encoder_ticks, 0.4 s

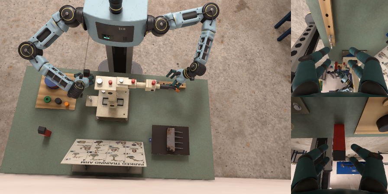R joints 63 51 -89 108 -74 99 -31, 262 -186 105, -70 1 -72, -1 -100 0, 54, tips 19 -35 131, 19 35 131, -19 35 131, -19 -35 131. L joints 63 116 -83 128 -59 66 0, 273 350 181, 0 -51 -86, 100 0 0, 45, tips 18 31 131, 19 -31 131, -19 -30 131, -19 30 131. Torso joints 672. Base. Camera 797 96 1325, -33 9 -94, -5 99 11
2768,2624,1031,3275,1201,3179,1697,54,19,-35,131,19,35,131,-19,35,131,-19,-35,131,2768,3368,1107,3499,1381,2801,2048,45,18,31,131,19,-31,131,-19,-30,131,-19,30,131,672,0,0,2048

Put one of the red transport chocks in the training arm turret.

2730,2638,1008,3308,1157,3131,1705,43,19,-29,131,19,30,131,-19,30,131,-19,-30,131,2768,3367,1107,3499,1381,2800,2048,45,18,30,131,19,-31,131,-19,-30,131,-19,30,131,672,0,0,2048
